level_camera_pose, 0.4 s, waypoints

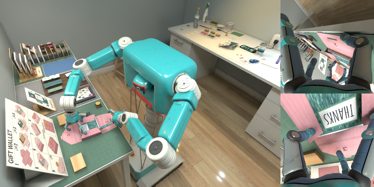R -393 848 682, -9 99 11, -65 3 -76, 70, tips 0 -42 123, 101 0 104, 0 42 124, -95 0 110. L -168 836 723, -53 64 56, 49 77 -41, 78, tips 0 45 123, 91 0 113, 0 -47 123, -96 0 109. Base. Camera 881, 0 66 75, 100 0 0
R402712420491599511435503424070t500500500i500500500m500500500r500500500 L458709431447564556549577459078t500500500i500500500m500500500r500500500 B500500500

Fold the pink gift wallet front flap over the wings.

R402712420491599511435502424071t500500501i502500496m500501500r498500498 L456709430447564556549577459081t500502500i503500497
